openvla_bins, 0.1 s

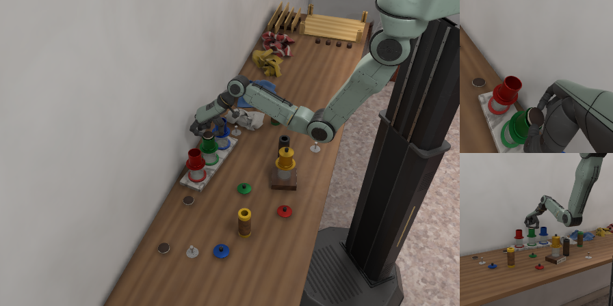R -87 -70 1751, 1 71 70, -100 1 1, 21, tips 22 29 129, 23 84 130, 8 53 78, -13 51 69. Base. Camera 2180, -3 -71 -70

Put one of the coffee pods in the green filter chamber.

128 128 128 128 128 128 43 128 126 128 128 130 128 128 128 128 128 128 128 128 128 128
